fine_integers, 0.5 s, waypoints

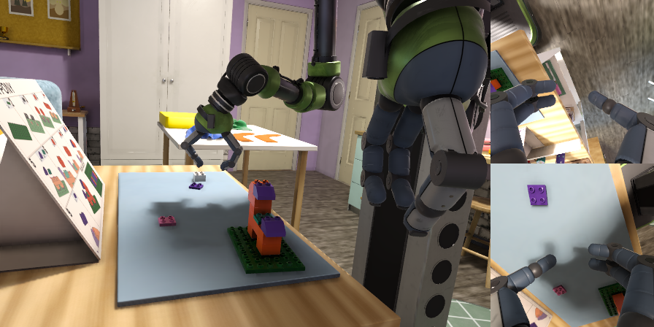R 405 -125 87, -1 -1 -100, -91 42 1, 42, tips 0 -30 129, 12 29 130, -12 30 131. L 416 470 191, 1 1 -100, 43 90 1, 43, tips 0 31 129, 12 -30 131, -12 -30 130. Base. Camera 617 661 278, -35 -91 -21, -94 34 7
40513,-12499,8725,16912,-26331,-17,4248,0,-3026,12922,1151,2915,13046,-1151,2950,13055,41587,47037,19142,6983,30591,137,4315,0,3060,12936,1151,-2965,13066,-1151,-2965,13030,0,0,0

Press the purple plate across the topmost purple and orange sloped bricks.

41738,-22803,5253,15784,-27157,4,4271,0,-3035,12918,1151,2944,13056,-1152,2979,13064,41597,47050,19129,6982,30595,133,4320,0,3067,12930,1152,-2976,13058,-1152,-2979,13024,-12,-11,2
